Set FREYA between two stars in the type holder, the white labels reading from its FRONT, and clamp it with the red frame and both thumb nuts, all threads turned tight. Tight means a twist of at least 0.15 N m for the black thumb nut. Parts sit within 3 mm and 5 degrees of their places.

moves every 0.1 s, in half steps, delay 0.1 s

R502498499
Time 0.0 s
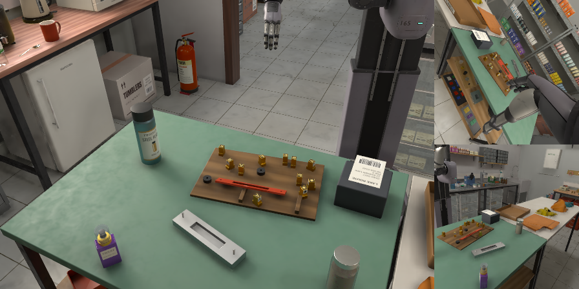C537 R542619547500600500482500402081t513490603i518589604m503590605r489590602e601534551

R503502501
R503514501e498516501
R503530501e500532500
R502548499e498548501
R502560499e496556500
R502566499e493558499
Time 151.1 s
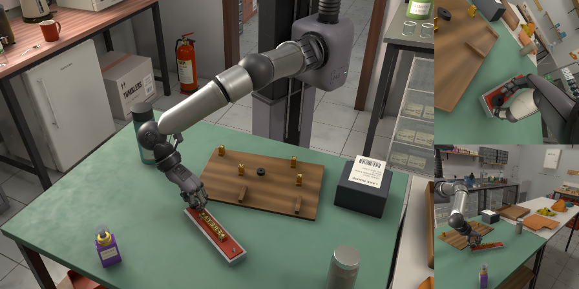C537 R478675425500600500580500440032t513517604i520561606m505562605r491534555e520606466

hold
R501504502
hold
hold
hold
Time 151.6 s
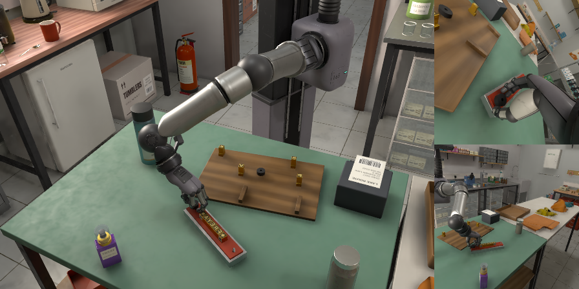C537 R478676425500600499580500441032t513517604i520561606m505562605r491534555e519607466

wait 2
R503502501501502502500t500504500i500493499m500495500
R503502501501504502500
Rt500504500i500494500
R503500501500508500500t500504500i500496500m500495500
R501498502500524500500i500496500
R501498502500548500500t500498500i500499500m500495500
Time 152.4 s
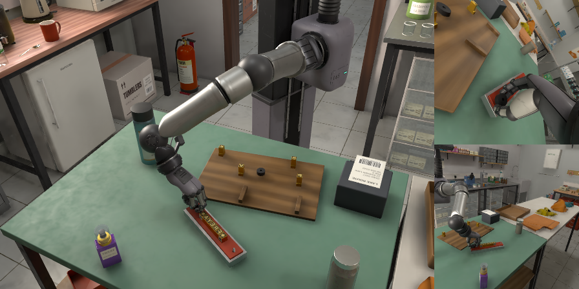C537 R478677425500600500579500439022t513521604i520555605m505556605r491534555e520606466

R502498499500584500500t500498500m500495500e550458487
R502498499500616500500i499500500m500495500
R500498500500636500500t501504499i499498499m500500499
R501498502500644500500t501510498i499496499m500499499r500500498e597452483
R502498503502646499500t501511498i499495499m500498498
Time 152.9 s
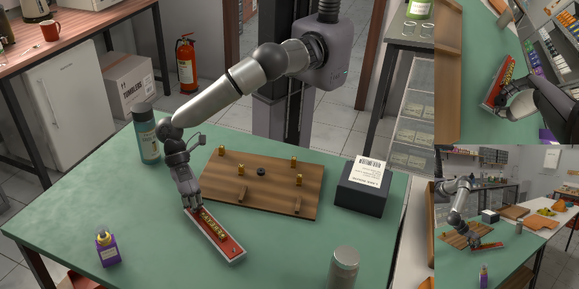C537 R477677424500600500529500404020t512519604i520553605m506550605r491534555e530597464

R502498503502644499500r500500498
R503498501500628500500r500500498
R503498501501610502500r500500498
R504498500501596502500t503508499r500500498e545490502
R503498498501588502500m499497499r500500498
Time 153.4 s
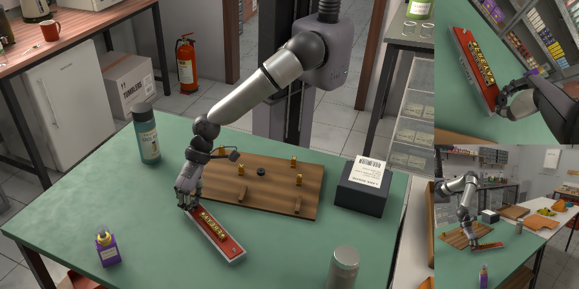C537 R477677425501600501436501423018t511522604i519553605m506551605r491534552e549592461

R502498496498580501500
R502498496498576501500i500495498r500501498
R502498496499576503500
R502500496501588502500
R502498496502600499500r500501498
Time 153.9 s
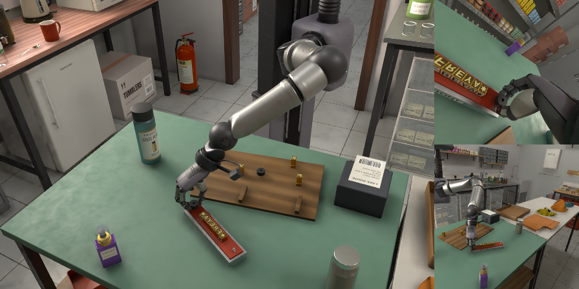C537 R477677426501600500404501473018t511522605i520552605m505551605r491535549e563602457

R502500496502616499500e495628484
R502500496502630499500t505509498
R502500496503640501500
R502498496503646501500
R501498497504636502500
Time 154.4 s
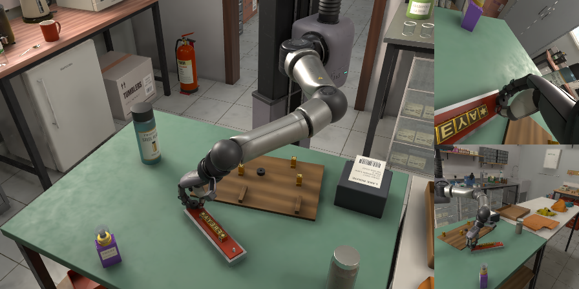C537 R477677426502600499415502553017t510523604i520552605m505552605r491536547e562626454

R500498500504614502500
R501498502503582501500
R501498502502546499500
hold
Rt505506499i498494499m500495498
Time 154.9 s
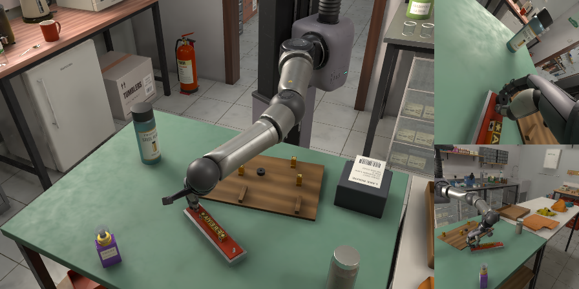C537 R478677425500600500475500597017t511523604i520553605m505553605r491536547e538627456

hold
R500498500
Rt503505499i500494499m500496499
Rt501502500i500498500m500499500
R500498500500498500500t500499500i500501500m500501500
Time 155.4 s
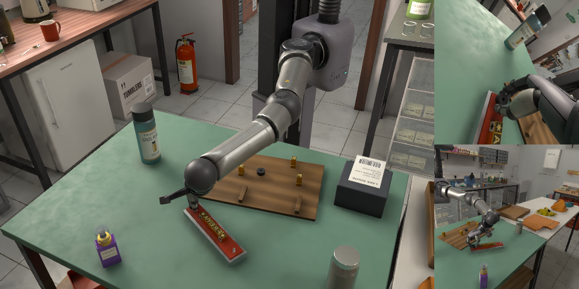C537 R478677425500600500478500597018t513523604i520554606m505552605r491536547e536627456

R500498500500496500500t500498500i500502500m500502500
R500498500500492500500t500497500i500503500m500503500
R500498500502476499500t500496500i500504500m500504500e524508493
R499498503502454499500t500496500i500506499m500507500r500499503
R501498502500418500500i500504499m501507500r500498505
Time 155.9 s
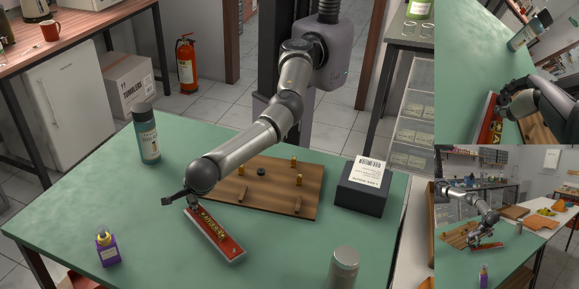C537 R477677425500600499470501595026t512519605i520558606m504557605r491536547e538627456

R503498501500386500500m501504500r500498506e628502486
R503496501500364500500
R502496503501356502500r500500503e618470504
R500496504502362503500
R500496504500372504500
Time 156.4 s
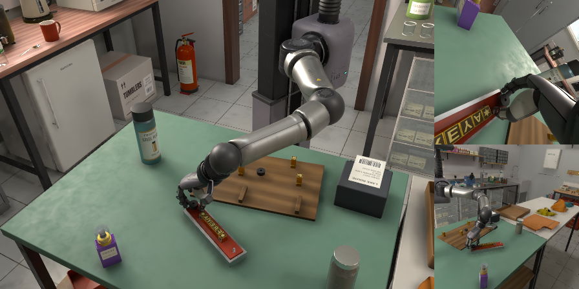C537 R478677424502600499408502540032t512517605i520561605m505562605r491534554e562625454

R500496504500386504500
R500496504500402504500r500500501e464366521
R498496504501416502500
R499498503501422502500e402370543
R499500503501424502500e392390549
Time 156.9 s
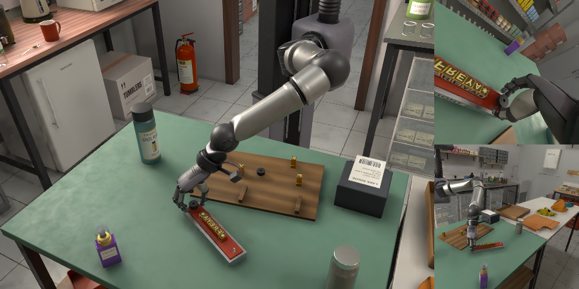C537 R477677425501600500406501466032t512517605i520561605m505562605r491534556e563602457

R502500503501424502500
R502498503501424502500
R503498501501422502500
R502498499499406503500
R502498499498384501500
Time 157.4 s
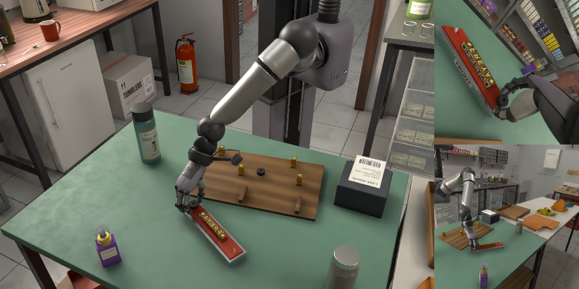C537 R478677425501600501438501422032t512517605i520561605m505562605r491534556e545586465

R500498500498366501500
R501498502500356500500e408544509
R502498503500354500500
R504498502500354500500
R503498505500354500500
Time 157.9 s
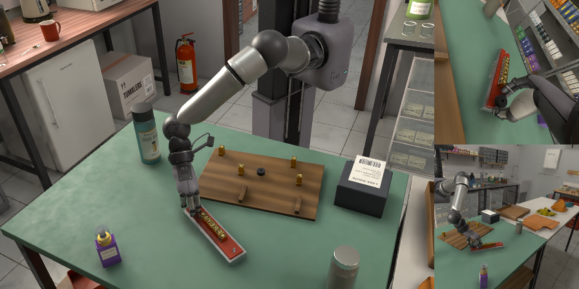C537 R477677424499600500531500405032t512517605i520561605m505562605r491534556e528592467

R503500505500354500500e421598511
R506502506502368499500
R507504508502390499500
R505498501500426500500
hold
